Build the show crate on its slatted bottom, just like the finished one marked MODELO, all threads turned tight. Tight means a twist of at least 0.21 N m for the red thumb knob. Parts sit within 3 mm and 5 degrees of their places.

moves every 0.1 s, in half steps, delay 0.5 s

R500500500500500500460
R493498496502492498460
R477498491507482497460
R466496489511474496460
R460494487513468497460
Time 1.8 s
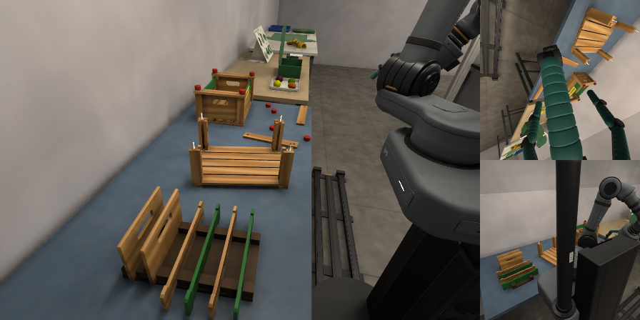C534 R622566457449582527443492418128e618472414

R456494485513466497460
R458494485513466497460
R456494485513466497460
R456494485513466497463
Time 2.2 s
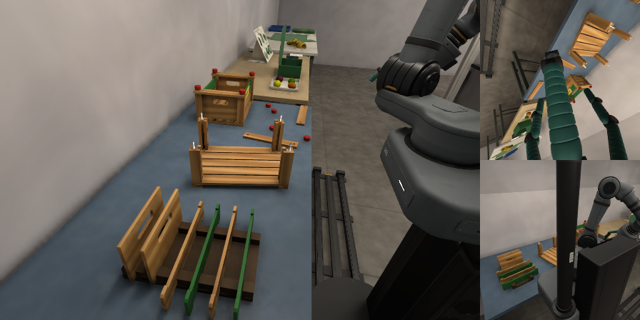C534 R619566456448582525451496413110e616472414

R456494485515466497500
R458494485515466499500
R458494485513466499500
R458494485513466499500
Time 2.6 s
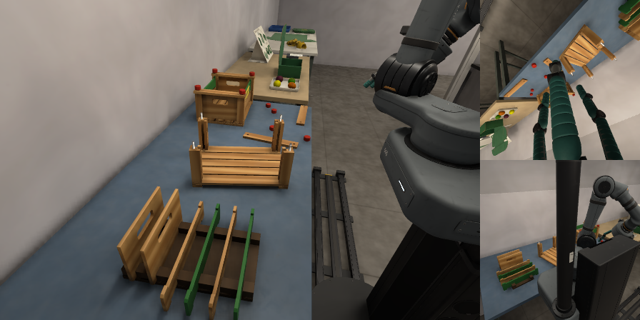C534 R610564453445581520475507403074e611471412

R456494485515464499500
R458494485515466499500
R458496485514466501500
R456494485514466501500
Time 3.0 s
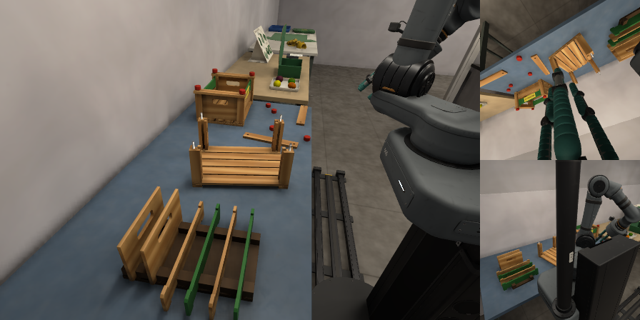C534 R600563449442580514504519402042e604470409

R456494486516466501500
R458494485516466501500e477502495
R458494485514466503500
R456494485514466503500
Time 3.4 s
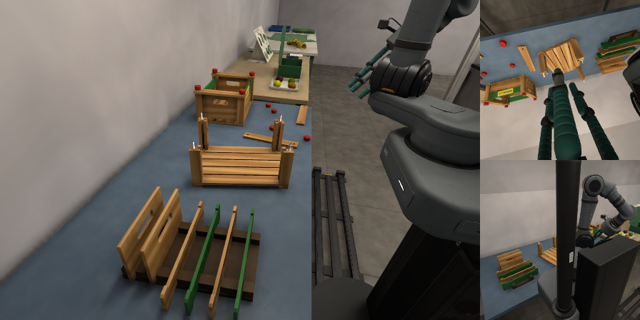C534 R590562445440580507530530409042e599470407

R458494485516466501500
R458494485516468503500
R456494485516468503500
R456494485514466503500
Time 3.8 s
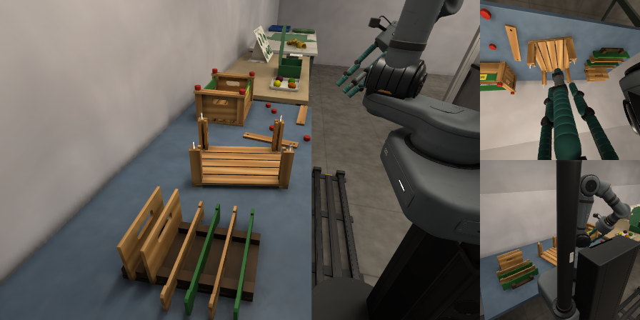C534 R581560442438579500551540424042e594470405

R458494485513466505500
R458494485515466505500
R458494485515468505500
R456494485515468505500
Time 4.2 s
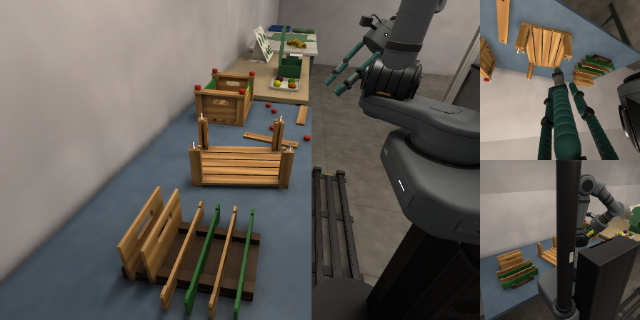C534 R572559439438578494566548442042e591470402

R456494485515466507500
R458494485515466507500
R458494485515466507500e482500496
R458494485515468507500
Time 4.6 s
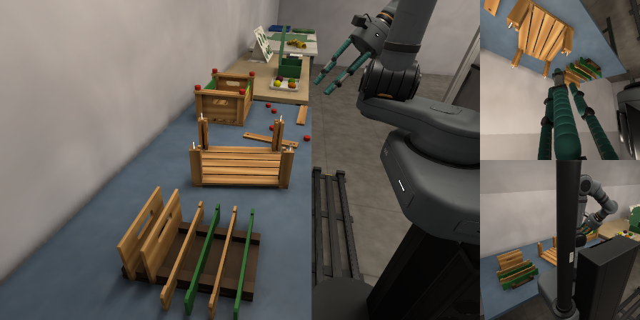C534 R563558435438577487577555467042e588470400

R458496485515470507500
R464496486513472507500
R471494490511476506500
R479496491507484506500
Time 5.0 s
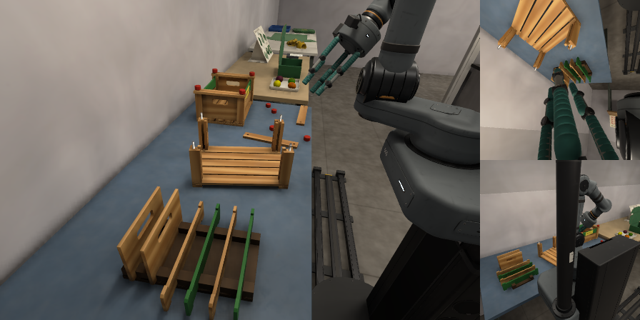C534 R553557431439576478579562498042e584470398

R487498495503492503500
R496500499502496502500
R500500500
hold
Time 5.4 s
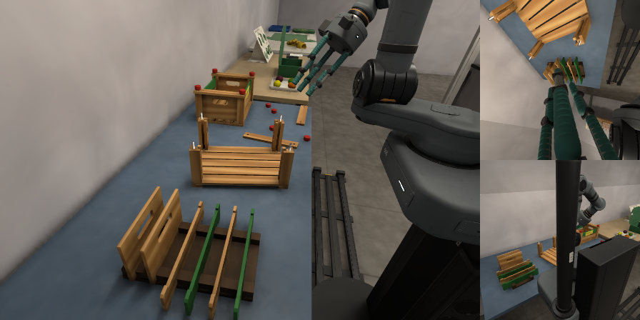C534 R545556428441576473573565521042e582470398

hold
B500504500
B500515500
B500530500
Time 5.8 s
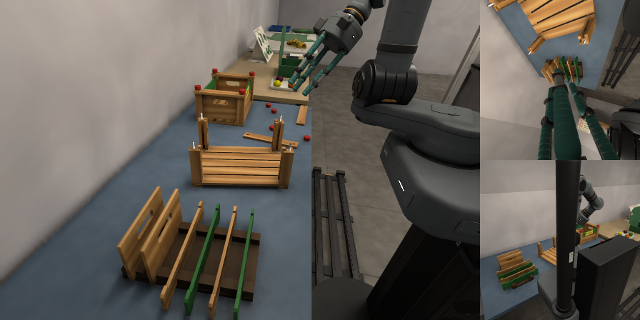C534 R543555428441575471571565525042e582470398

B500544500
B500553500
B500557500
B501556499
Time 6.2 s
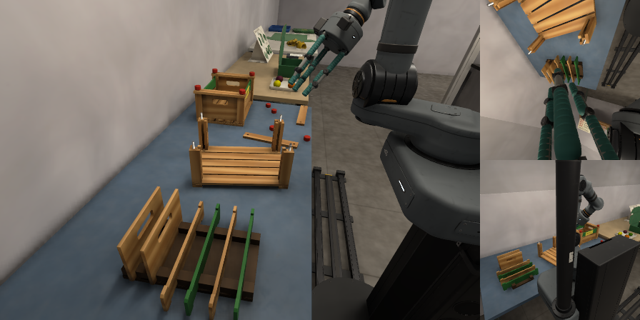C534 R543555426441575471571566525042e581470396

B501551499
B500542500
B500530500
B500515500
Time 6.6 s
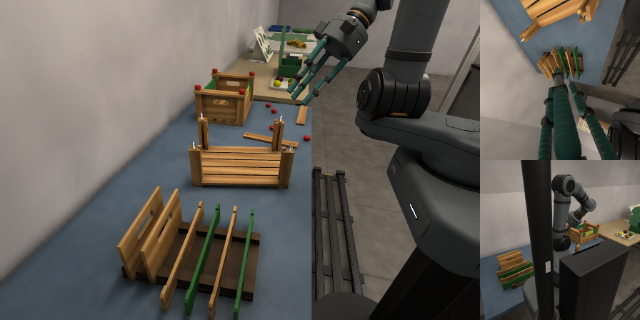C534 R538555407441575471571566525042e578470381

hold
hold
hold
hold
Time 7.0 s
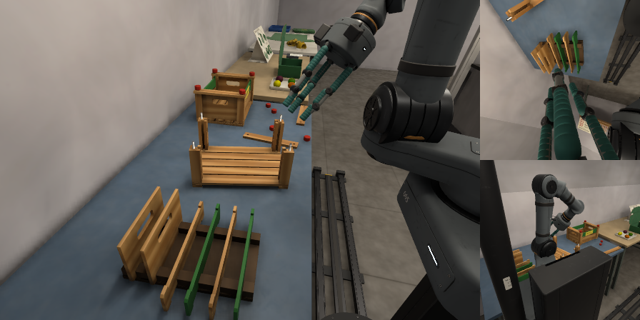C534 R533555386441576472571565525042e572470358

hold
hold
hold
hold
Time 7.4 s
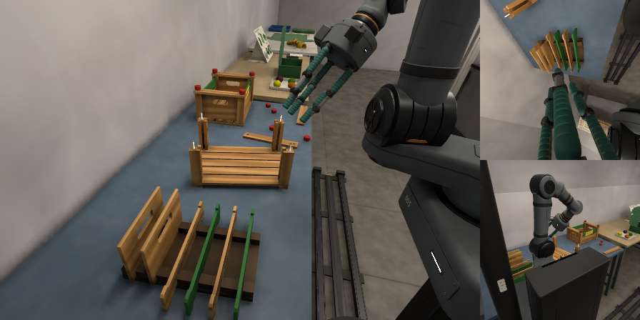C534 R533555385441575472571566525042e572470355

R500508500e500508500
R500522500e500522500
R500536500e500536500
R500546500e500542502
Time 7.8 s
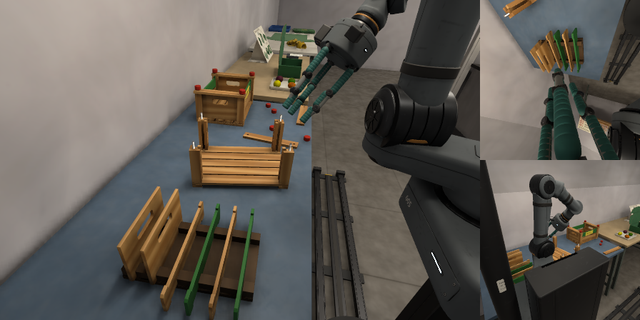C534 R533555385441575472571566525042e572470355

R500552500e501542504
R500550500e501542504
R500542500e500542500
R500538500e498542498
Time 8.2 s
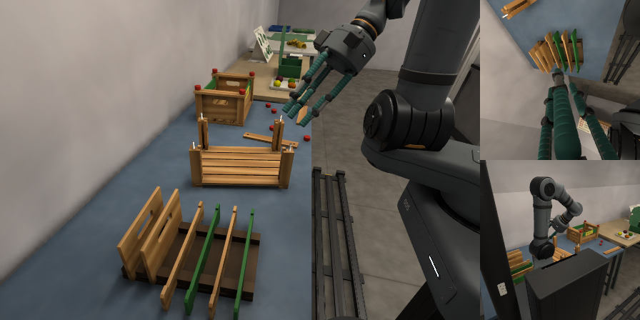C534 R533560385441575472571565525042e572475355

R500540500e498542498
R500544500e500542500
R500542500e500542500
R500538500e500540498
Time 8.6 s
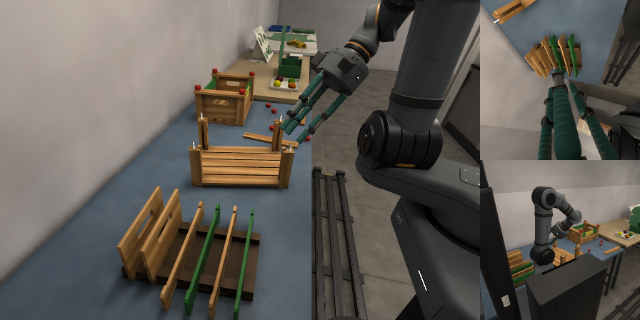C534 R533570385441575471571566525042e572482356

R500538500e500540498
R500534500e499540496
R500522500e500534492
hold
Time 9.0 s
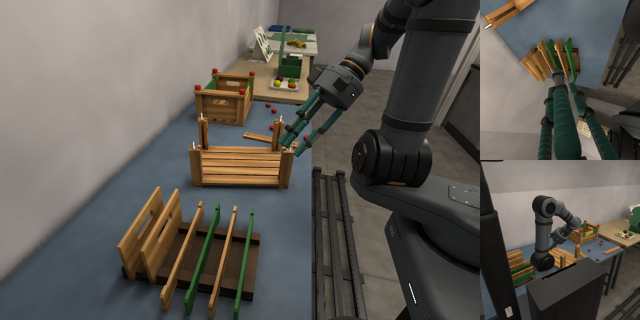C534 R533579384441575472571566525042e572491356

hold
hold
hold
hold
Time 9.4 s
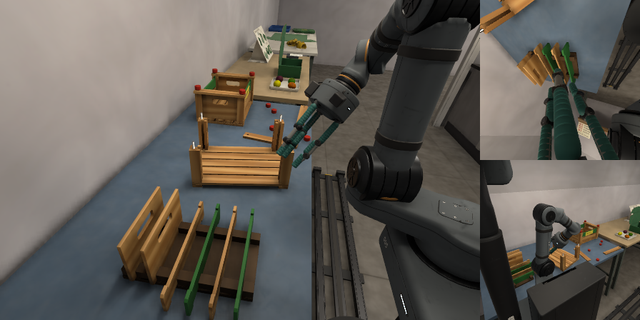C534 R533587384441575472571566525042e571500356

R491500496503492503500
R479500493507484504500
R470502489509476506500
R462502486510472508500
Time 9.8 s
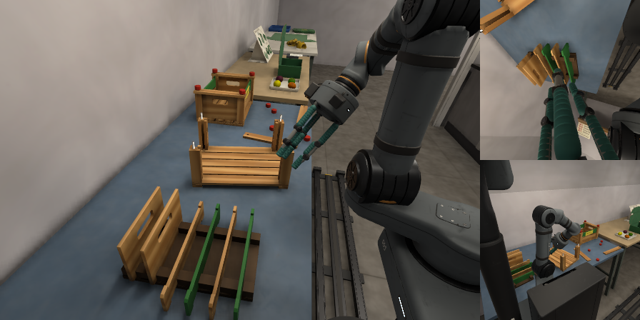C534 R533587384441575472571566525042e572502355

R458500485514468509500
R456500485514466511500
R456500485514468511500
R458500485514468511500
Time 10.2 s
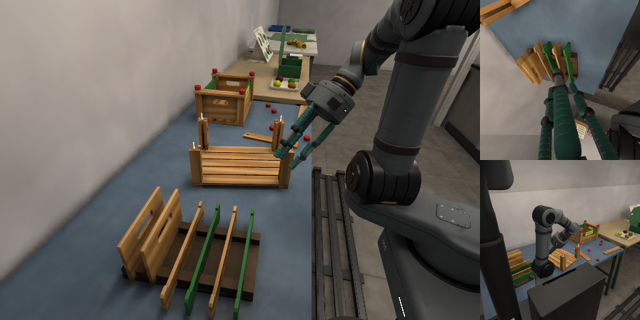C534 R529587383442575468566566536042e571502356

R457500483514468513500
R457500483512468513500
R458500485512468513500
R458500485512468513500
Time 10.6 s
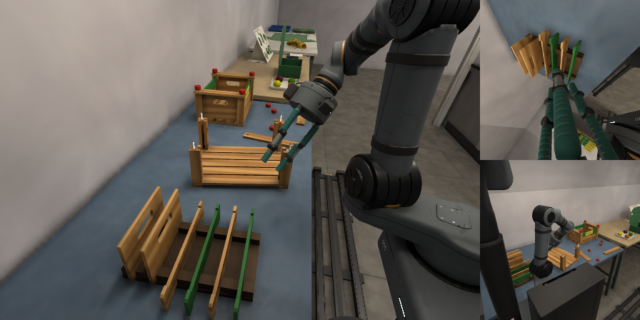C534 R521587380445574462551566555042e568503357

R456500485512468513500
R457500483511468515500
R457500483511468515500
R458500485511468515500
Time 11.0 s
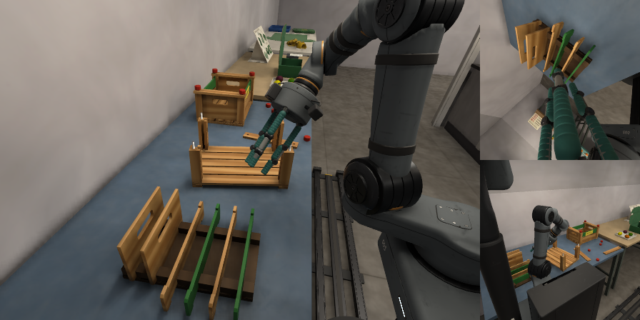C534 R510587376449573455526563573042e563504361

R458500485511468517500
R456500485511468517500
R456500485509468516500
R459500483509468516500
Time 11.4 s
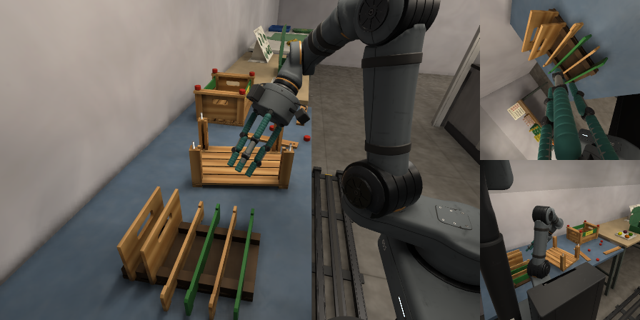C534 R501587372454573449500558582042e557506364

R458500485509468516500
R458500485509468516500
R458502485509468516500
R456502485506470518500
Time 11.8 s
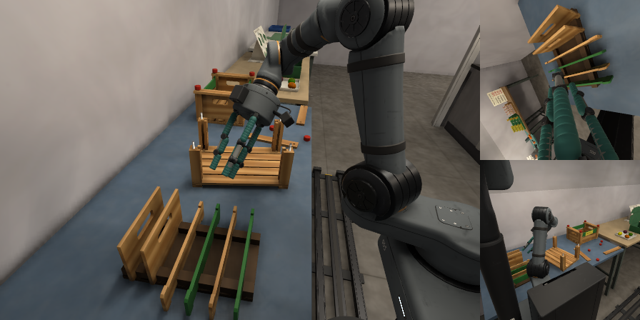C534 R491587369460572443473550582042e550508367

R456502485506470518500
R458502485506468520500
R459504483506468520500
R458506485504470517500
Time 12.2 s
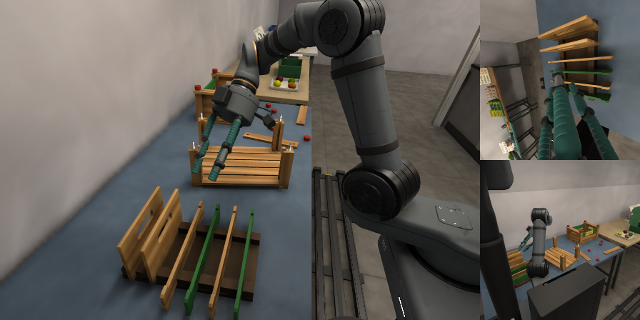C534 R483587366466571439450541576042e545511370

R456508485504470517500
R458510485504468519500
R458510485504468521500
R460514485504470519500
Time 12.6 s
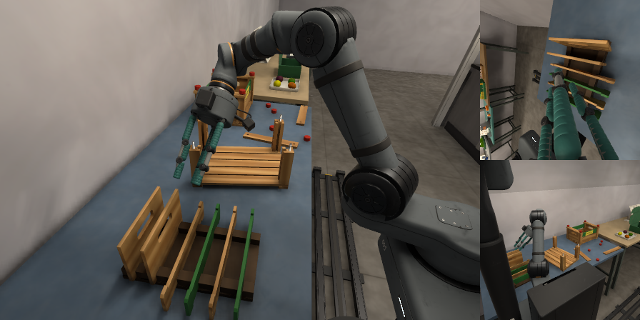C534 R473588362473570434425528560042e534518373

R462520486502470519500
R466526487502470519500
R475534493501476516500
R486534497500486510500
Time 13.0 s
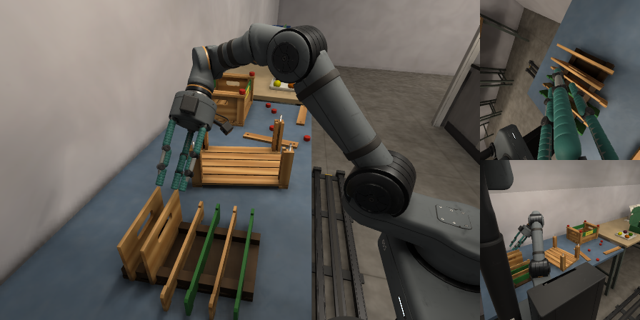C534 R463590358481569430409515540042e524527376

R494522499501494506500
hold
hold
hold
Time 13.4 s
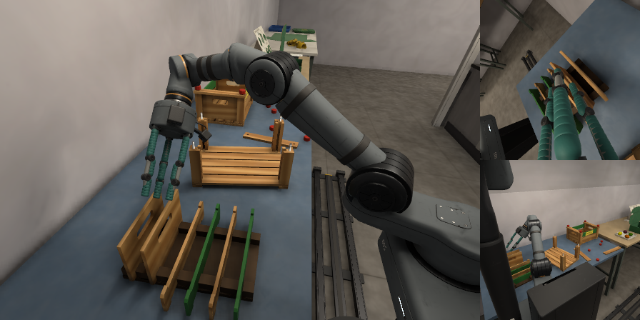C534 R457595356488569428402504520042e517536378

hold
hold
R504524493498500498500
R505548487
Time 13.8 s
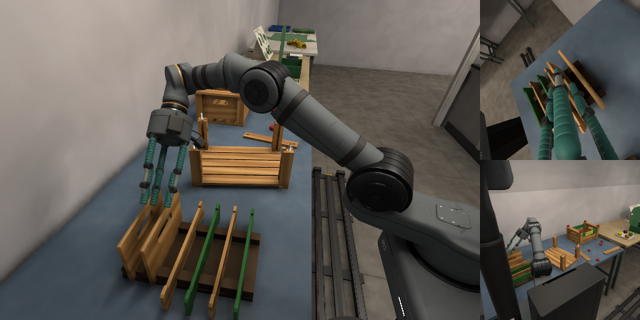C534 R456599355489568428401500516042e514541379

R503554484
R501550486500502500500
R501544488
R498536489
R497522493
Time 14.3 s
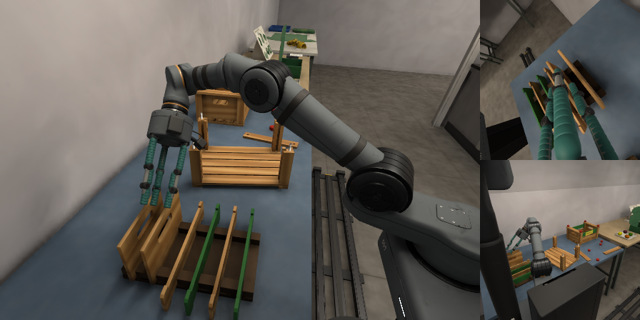C534 R456600355489568428401501516042e514541379

hold
hold
R502498500500500500460
R500500500500500498460
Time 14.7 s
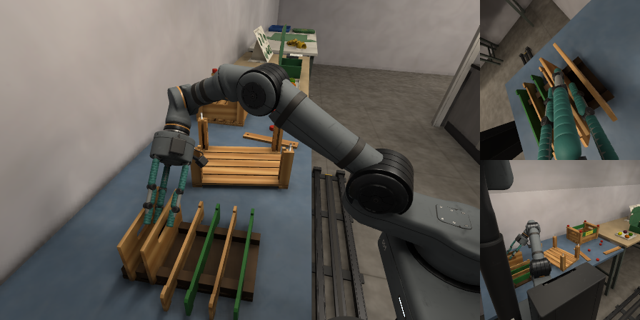C534 R456613351489567427401501516042e512543377

R500500500500500500460
hold
hold
hold
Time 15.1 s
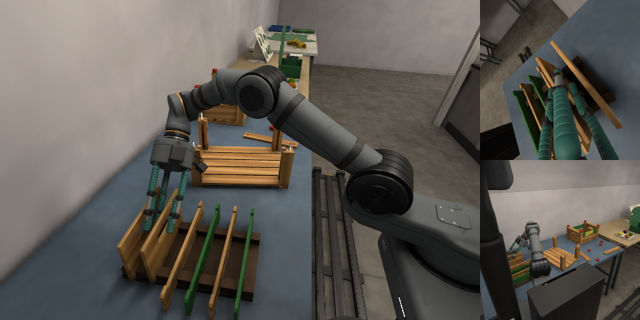C534 R456614351488568427401501517042e512543377

hold
hold
hold
hold
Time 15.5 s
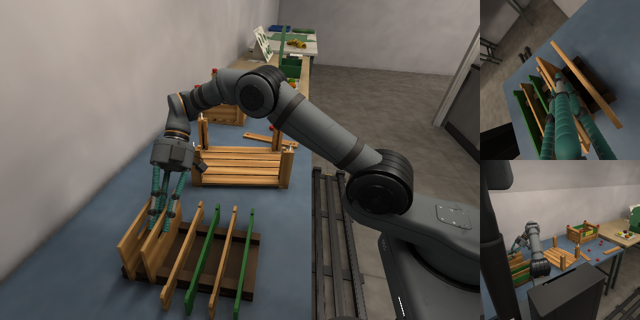C534 R456614350489568427401501516017e512543377

R498500500502500500500
hold
hold
hold
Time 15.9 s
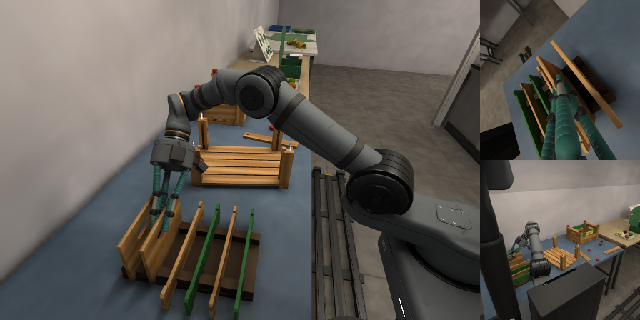C534 R457614350489568427401501516014e512543377

R498470502
R500438502
R501412506
R502400511
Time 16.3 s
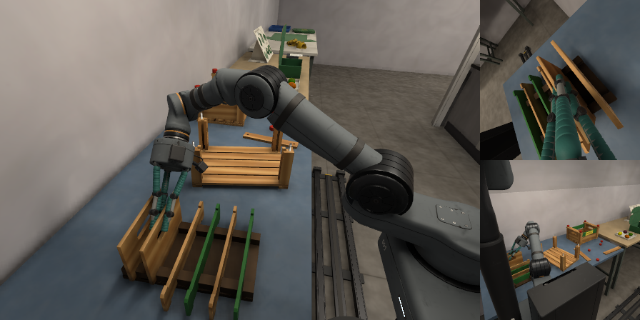C534 R456614350489568427401502516014e512543377

R504398521498502500500
R504406531498506500500
R503428533498518500500
R500448531496532499500
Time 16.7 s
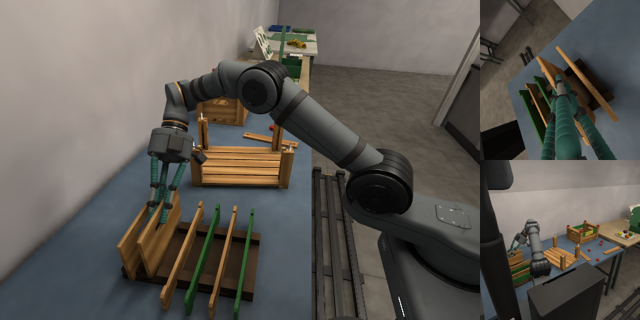C534 R456606351489568428401501516013e513540376

R500462529498536500500
R500468531500536500500e544446477
R501472533500538500500e543452472
R501474533500538500500
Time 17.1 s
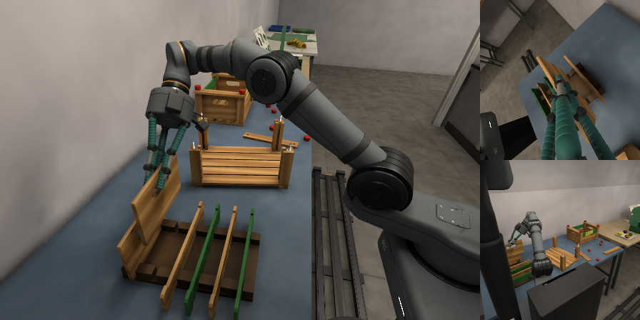C534 R457584356485569429402501521013e517536378

R503476535500536500500
R502478539500536498500
R502480539502536498500
R502480539502538500500
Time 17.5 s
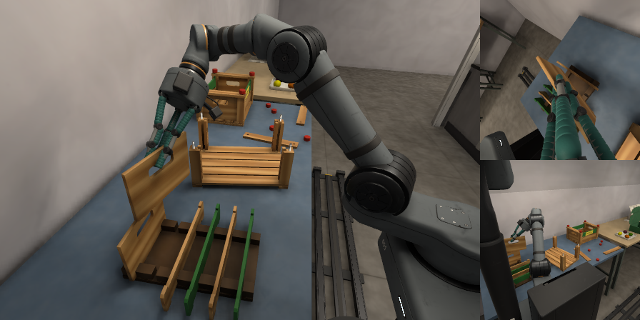C534 R457576364464567436413501550013e529522375

R501482541500538500500
R503486542500536500500
R503490544500536500500
R503488542500538500500
